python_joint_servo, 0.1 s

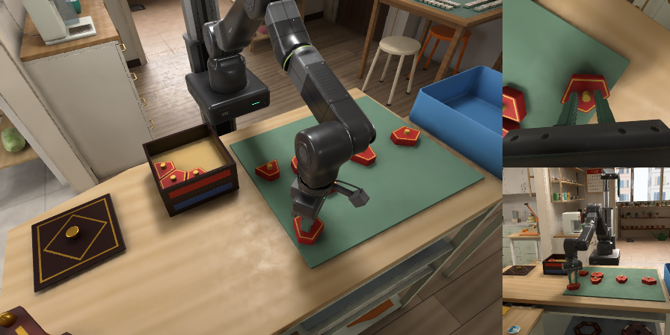R joints 3 65 43 0 72 -36, 752 -105 51, 0 0 -100, 54 -84 0, 25. Torso joints 473. Base. Camera 1037 -361 616, -64 28 -72, 45 89 -6
arm.servo_j([0.056, 1.128, 0.753, -0.004, 1.260, -0.630])
arm.gripper.move(0.025)
torso.move(0.473)
base.move(0.000, 0.000, 0.000)

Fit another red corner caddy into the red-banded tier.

arm.servo_j([0.056, 1.133, 0.757, -0.005, 1.249, -0.629])
